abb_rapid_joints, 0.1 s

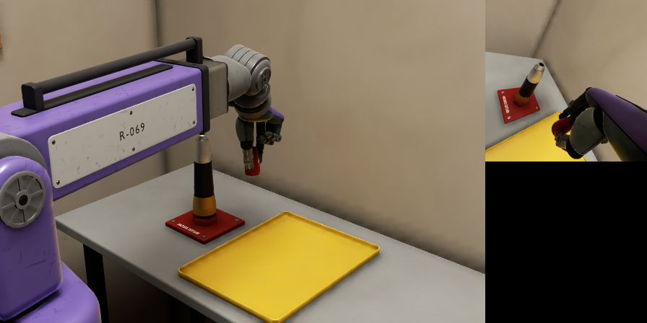R joints -19 89 39 15 -55 -26, 618 247 991, 0 -1 -100, 77 64 -1, 19, tips 15 29 121, 24 63 123, 6 63 122, -8 28 66, -17 31 57. Torso joints 700. Base. Camera -109 -681 1483, 56 73 -39, 79 -61 -1
MoveAbsJ [-18.6,89.3,38.8,14.7,-55.4,-25.7], vmax, fine, tool0;
g_MoveTo 19.0;
Set_thumb [15.1,28.8,121.5];
Set_index [23.7,62.5,122.7];
Set_middle [5.9,62.9,122.4];
Set_ring [-7.9,28.0,66.1];
Set_little [-16.5,30.8,57.1];
Set_torso [699.8];
Set_base [0.0,0.0,0.0];

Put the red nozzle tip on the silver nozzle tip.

MoveAbsJ [-19.0,92.6,74.2,25.9,-65.5,-46.0], vmax, fine, tool0;
g_MoveTo 3.9;
Set_thumb [16.7,46.1,115.8];
Set_index [22.4,54.6,120.8];
Set_middle [5.6,54.3,118.6];
Set_ring [-8.0,28.5,64.1];
Set_little [-16.3,30.6,57.5];
Set_base [0.1,0.0,0.0];
